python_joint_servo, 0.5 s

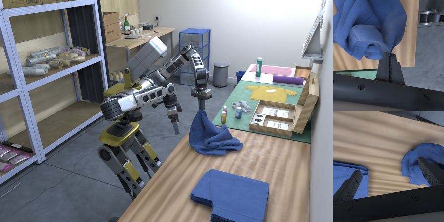R joints 130 49 -106 119 -68 82 -138, 383 -158 215, 19 10 -98, -42 91 1, 110. L joints 135 26 -120 100 124 -79 131, 422 110 201, 5 4 -100, -94 33 -4, 3. Torso joints 315. Base. Camera 879 -1282 893, -40 81 -44, 90 43 -3
right.servo_j([2.277, 0.862, -1.844, 2.075, -1.182, 1.430, -2.403])
right.gripper.move(0.110)
left.servo_j([2.350, 0.463, -2.094, 1.751, 2.169, -1.380, 2.281])
left.gripper.move(0.003)
torso.move(0.315)
base.move(0.000, 0.000, 0.000)

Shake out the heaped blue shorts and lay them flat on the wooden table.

right.servo_j([2.264, 0.950, -1.835, 2.126, -1.227, 1.392, -2.497])
left.servo_j([2.420, 0.419, -1.982, 1.569, 2.178, -1.568, 1.884])
left.gripper.move(0.001)
